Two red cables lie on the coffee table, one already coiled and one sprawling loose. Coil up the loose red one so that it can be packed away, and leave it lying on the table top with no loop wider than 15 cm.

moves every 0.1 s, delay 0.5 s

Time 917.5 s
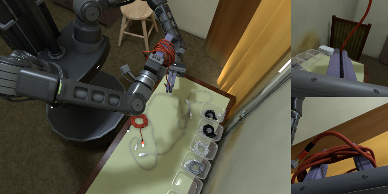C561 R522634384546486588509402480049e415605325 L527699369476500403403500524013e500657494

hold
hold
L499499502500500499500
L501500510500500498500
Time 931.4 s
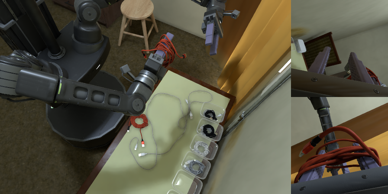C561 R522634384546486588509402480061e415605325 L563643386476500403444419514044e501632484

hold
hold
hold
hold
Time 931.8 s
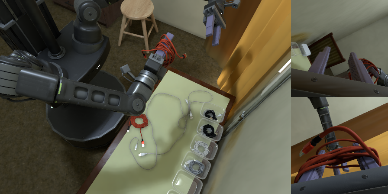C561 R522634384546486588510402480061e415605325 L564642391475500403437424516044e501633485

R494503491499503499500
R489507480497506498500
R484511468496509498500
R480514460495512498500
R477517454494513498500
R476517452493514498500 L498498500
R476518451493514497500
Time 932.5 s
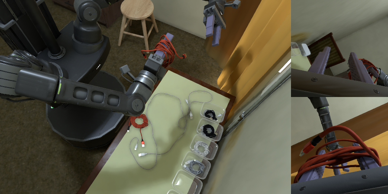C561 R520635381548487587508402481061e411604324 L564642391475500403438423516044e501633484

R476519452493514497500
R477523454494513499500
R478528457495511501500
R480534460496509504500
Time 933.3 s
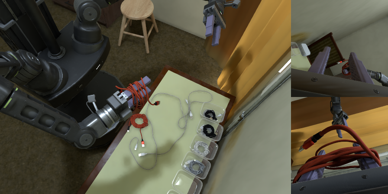C561 R500654340579498561499400499061e389597323 L563641391475500403438423516044e501633485

R481540464497507505500
R481541464497507505500
R480540463497507506500
R480540463497507506500
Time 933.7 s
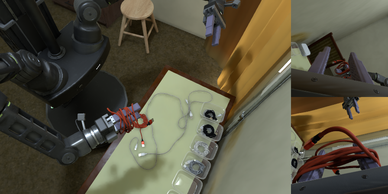C561 R493669325585506553505400502061e388602318 L563641391475500403438423516044e501633485

R481540464497508506500
R480540464497508506500
R480540464498507506500
R481539465498507505500
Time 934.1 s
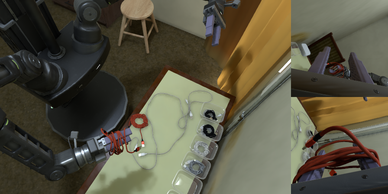C561 R484687309589515543514401505061e388609312 L563641391475500403438423516044e501633485

R483539468497507506500
R489537479497505507500
R495536489497503508500
R500536496497501509500
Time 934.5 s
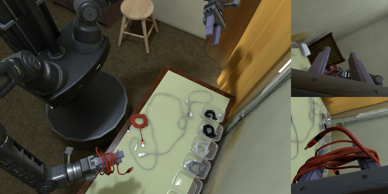C561 R476705293592524532523403507061e387618305 L563641391475500403438423516044e501633485

R503537500497501510500
R503537501497501511500
R502535501497500511500
R503529500496500512500
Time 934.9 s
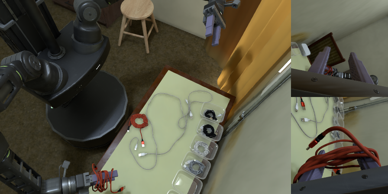C561 R470723281591534524533406508061e388627301 L563641391475500403438423516044e501633485

R504523500496500514500
R504516500496500515500
R504512498496501516500
R504509497495500517500
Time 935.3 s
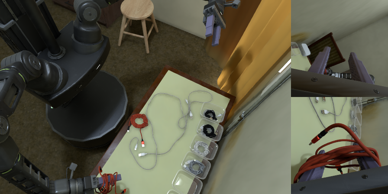C561 R471739280585548522546412512061e393633299 L563641391475500403438423516044e501633485

R504508497495500518500
R504507497495500518500
R505507496496500517500
R504507496496500517500
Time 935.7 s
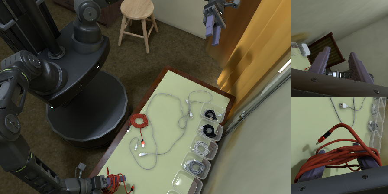C561 R473749280573566519564424516061e401630302 L563641391475500403438423516044e501633485

R503506495495500517500
R503505495495500517500
R503506495495500517500
R503506495496500517500
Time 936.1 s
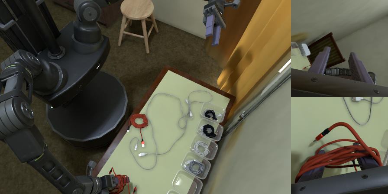C561 R475753279553583514581445521061e415626309 L563641391475500403438423516044e501632485

R502505495496500516500
R501505496496500514500
R501504496496500513500
R500502497498500508500
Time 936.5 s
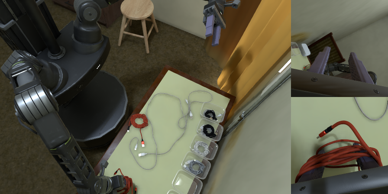C561 R477756276530595508592468523061e431628320 L563641391475500403438423516044e501632485

hold
R499500500
hold
hold
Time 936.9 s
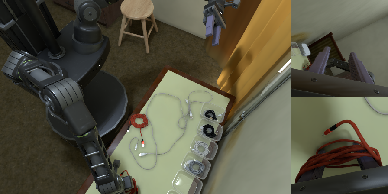C561 R478759274508600503597492525061e442636329 L564641391475500403438423516044e501632485

hold
hold
hold
hold
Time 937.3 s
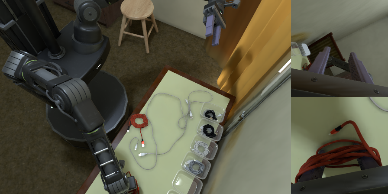C561 R478759273503600502597496525061e443638330 L563641391475500403438423516044e501632485

R498499508
R497499516e505492513
R500499517e505493513
R504499515
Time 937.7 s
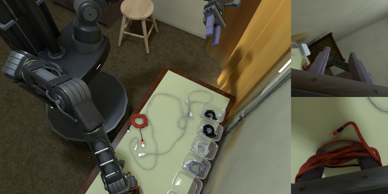C561 R478759274503600502597496525061e443638330 L564641391475500403438423516044e501632485

R511499510
R517500507
R518500505
R516499504
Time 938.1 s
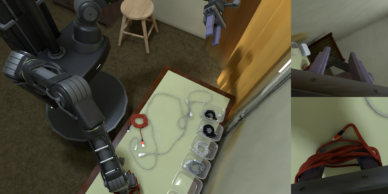C561 R478759279504600502597496525061e445635333 L564642391475500403438423516044e501633485

R509499502
R503499500
hold
hold
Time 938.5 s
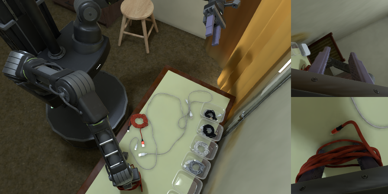C561 R483759282503600502597496525061e447637336 L564641391475500403438423516044e501633485

hold
hold
hold
hold
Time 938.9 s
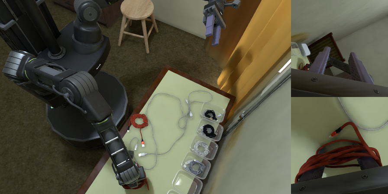C561 R487759283503600502597496525061e447638336 L564641391475500403438423516044e501633485

R495499495
R491499490
R488500487
R487500486
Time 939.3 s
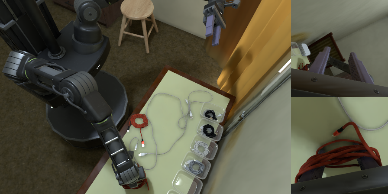C561 R487759283503600502597496525061e447638336 L564641391475500403438423516044e501633485

R488500487
R490500490
R494500494
R498499498499500500500
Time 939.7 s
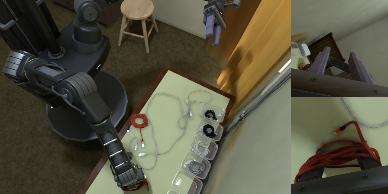C561 R485759280503600502597496525061e446638334 L564641391475500403438423516044e501633485

R499499500
R499499500500500500490
R499499500500500500490
R499499500500500500490
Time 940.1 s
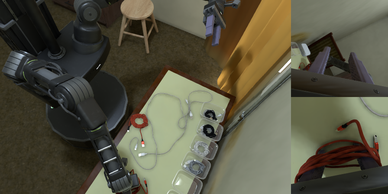C561 R480760275503600502597496525061e444638331 L564641391475500403438423516044e501633485

hold
hold
R500500500500500500490
R500500501500500500471
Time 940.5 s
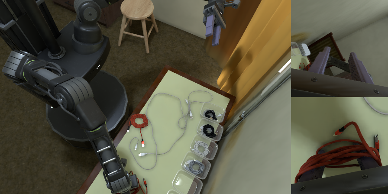C561 R480760275503600501597496525061e444638331 L564641391475500403438423516044e501633485

hold
R499499500
hold
hold
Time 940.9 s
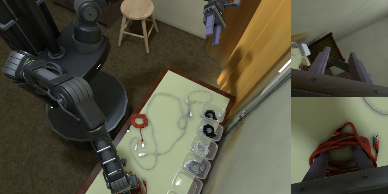C561 R480760275503600501597496525047e444638331 L564641391475500403438423516044e501633485

hold
hold
hold
hold
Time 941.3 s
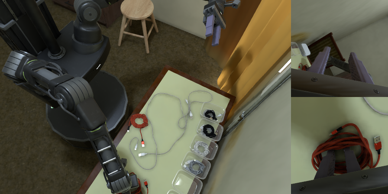C561 R480760275503600501597497525022e444638331 L564641391475500403438423516044e501633485

hold
R499488500
R499477500
R500470500
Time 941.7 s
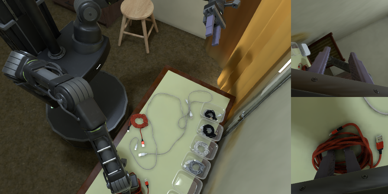C561 R480760275503600501597497525022e444638331 L564641391475500403438423516044e501633485

R500468500500500500503
R503468498
R507468494500500500513
R514467489e501500501
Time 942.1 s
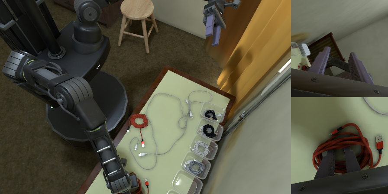C561 R480756275503600501597496525022e444635332 L564641391475500403438423516044e501633485

R518468485501500500518
R517474487
R512480489500500500500
R506489494
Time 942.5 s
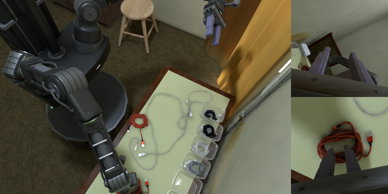C561 R481743274504600501597496525022e442627334 L563641391475500403438423516044e501633485

hold
hold
hold
hold
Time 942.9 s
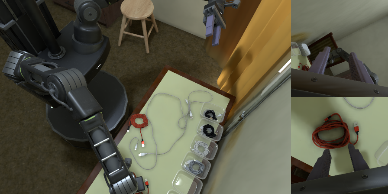C561 R488730268503600502597496525040e442630332 L564641391475500403438423516044e501633485

R504507506500500501508
R509515512499500501523
R513523517499500501500
R514528520499501502524
R512528516
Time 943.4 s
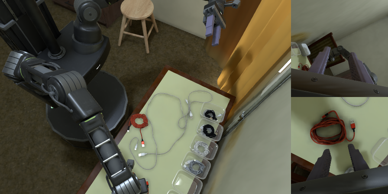C561 R489728267503600501597496525040e442630332 L564641391475500403438423516044e501633485

R507525511
R503524505500500500500
R501524501
R499525500
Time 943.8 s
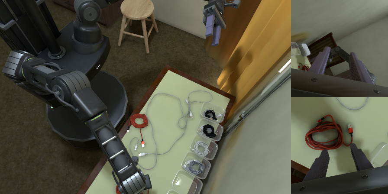C561 R494736273501600500597499524058e446636335 L564641391475500403438423516044e501633485

R499524500
R499522500
R499519500500500499488
R497511499
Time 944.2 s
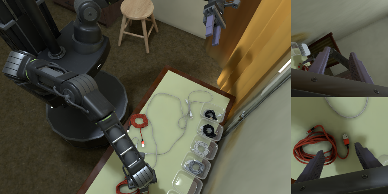C561 R497748277500600500597500524068e448644335 L564641391475500403438423516044e501633485

R494503498500500500476
R493499499
R492499499500500500472
R493499499
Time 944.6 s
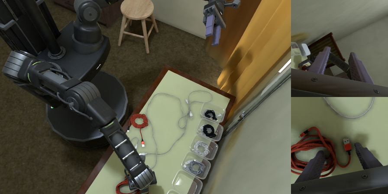C561 R497759277500600500597500524068e448651333 L564641391475500403438423516044e501632485

R493499498
R495499499
R498499500500500500523
R502499501
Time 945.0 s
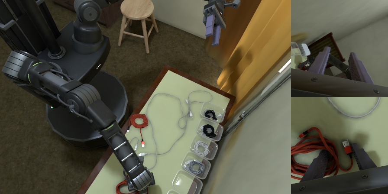C561 R495761276500600500597500524047e448650333 L564641391475500403438423516044e501633485

R504498501
R503490501e502498506
R500480500
R499469500
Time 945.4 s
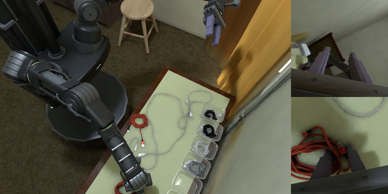C561 R493761276500600500597500524033e447648332 L564641391475500403438423516044e501633485

R498462501
R495459503
R492459504
R489461506
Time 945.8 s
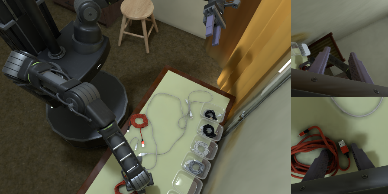C561 R494758276500600500597500524056e448646334 L564641391475500403438423516044e501632485

R487464508
R489471507
R492479504
R495489502
